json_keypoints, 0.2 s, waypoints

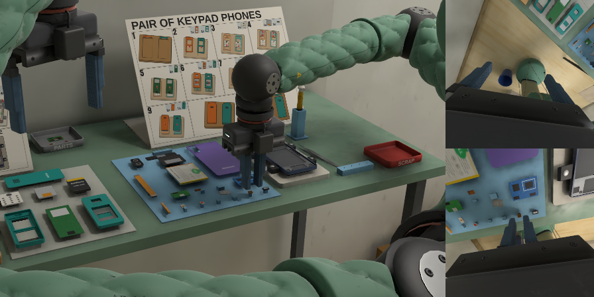R 553 -105 36, 0 -1 -100, -37 -93 1, 16. L 550 328 302, 0 0 -100, 0 -100 0, 110. Camera -111 798 604, 58 -71 -41, -77 -64 3
{"right": {"points": [553.2, -103.4, 156.4, 559.4, -87.9, 36.2, 545.9, -121.3, 36.6]}, "left": {"points": [550.2, 328.1, 422.1, 550.0, 263.1, 302.1, 549.9, 393.1, 302.1]}}

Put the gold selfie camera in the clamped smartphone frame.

{"right": {"points": [553.4, -104.1, 152.6, 559.6, -88.4, 32.5, 546.1, -121.8, 32.8]}, "left": {"points": [550.1, 328.4, 421.9, 550.0, 263.5, 301.9, 549.9, 393.5, 302.0]}}
